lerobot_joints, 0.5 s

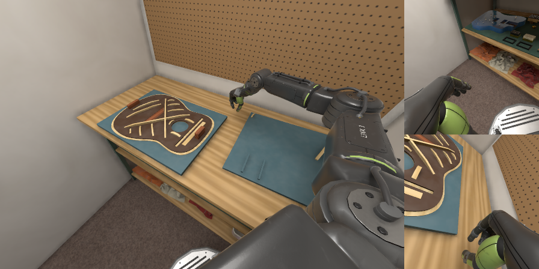R joints 82 67 -89 71 84 -47 0, 574 -500 968, 0 -10 -100, 100 9 -1, 8, tips 15 30 124, 15 63 126, 6 43 74, -10 40 66, -21 39 60. L joints -60 8 14 136 38 -47 1, 146 220 773, -8 -38 -92, -98 -13 14, 96, tips 15 12 123, 21 -106 124, 4 -106 125, -13 -107 122, -28 -104 102. Torso joints 459. Base. Head -29 46. Camera 91 -40 1431, 61 -33 -72, -48 -88 0
{"right_j1.pos": 82.3, "right_j2.pos": 67.4, "right_j3.pos": -89.1, "right_j4.pos": 71.4, "right_j5.pos": 83.7, "right_j6.pos": -46.6, "right_j7.pos": -0.4, "right_grip.pos": 8, "right_thumb_x.pos": 15.3, "right_thumb_y.pos": 30.5, "right_thumb_z.pos": 123.9, "right_index_x.pos": 15.5, "right_index_y.pos": 63.3, "right_index_z.pos": 125.6, "right_middle_x.pos": 6.4, "right_middle_y.pos": 43.3, "right_middle_z.pos": 74.4, "right_ring_x.pos": -9.8, "right_ring_y.pos": 40.1, "right_ring_z.pos": 66.4, "right_little_x.pos": -20.9, "right_little_y.pos": 38.8, "right_little_z.pos": 59.9, "left_j1.pos": -60.3, "left_j2.pos": 7.7, "left_j3.pos": 14.4, "left_j4.pos": 135.7, "left_j5.pos": 37.8, "left_j6.pos": -47.4, "left_j7.pos": 1.4, "left_grip.pos": 100, "left_thumb_x.pos": 15.0, "left_thumb_y.pos": 12.0, "left_thumb_z.pos": 123.1, "left_index_x.pos": 21.1, "left_index_y.pos": -105.7, "left_index_z.pos": 124.2, "left_middle_x.pos": 4.0, "left_middle_y.pos": -106.2, "left_middle_z.pos": 125.3, "left_ring_x.pos": -12.5, "left_ring_y.pos": -106.9, "left_ring_z.pos": 121.6, "left_little_x.pos": -28.1, "left_little_y.pos": -104.4, "left_little_z.pos": 102.2, "t1.pos": 459.1, "forward.pos": 0.0, "left.pos": 0.0, "turn_left.pos": 0.0, "pan.pos": -28.6, "tilt.pos": 45.7}

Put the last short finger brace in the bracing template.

{"right_j1.pos": 76.9, "right_j2.pos": 68.9, "right_j3.pos": -85.3, "right_j4.pos": 54.6, "right_j5.pos": 100.7, "right_j6.pos": -40.6, "right_j7.pos": -47.3, "right_grip.pos": 8, "right_thumb_x.pos": 15.4, "right_thumb_y.pos": 30.1, "right_thumb_z.pos": 124.0, "right_index_x.pos": 15.7, "right_index_y.pos": 63.7, "right_index_z.pos": 125.0, "right_middle_x.pos": 6.4, "right_middle_y.pos": 43.2, "right_middle_z.pos": 74.8, "right_ring_x.pos": -9.8, "right_ring_y.pos": 40.1, "right_ring_z.pos": 66.8, "right_little_x.pos": -20.7, "right_little_y.pos": 38.8, "right_little_z.pos": 60.1, "left_j1.pos": -60.2, "left_j2.pos": 7.7, "left_j3.pos": 14.3, "left_j4.pos": 135.4, "left_j5.pos": 37.8, "left_j6.pos": -47.2, "left_j7.pos": 1.2, "left_grip.pos": 100, "left_thumb_x.pos": 15.0, "left_thumb_y.pos": 12.0, "left_thumb_z.pos": 123.1, "left_index_x.pos": 21.1, "left_index_y.pos": -105.6, "left_index_z.pos": 124.2, "left_middle_x.pos": 4.0, "left_middle_y.pos": -106.2, "left_middle_z.pos": 125.3, "left_ring_x.pos": -12.6, "left_ring_y.pos": -106.9, "left_ring_z.pos": 121.5, "left_little_x.pos": -28.1, "left_little_y.pos": -104.4, "left_little_z.pos": 102.2, "t1.pos": 460.9, "forward.pos": 0.1, "left.pos": 0.0, "turn_left.pos": 0.0, "pan.pos": -28.5, "tilt.pos": 45.7}
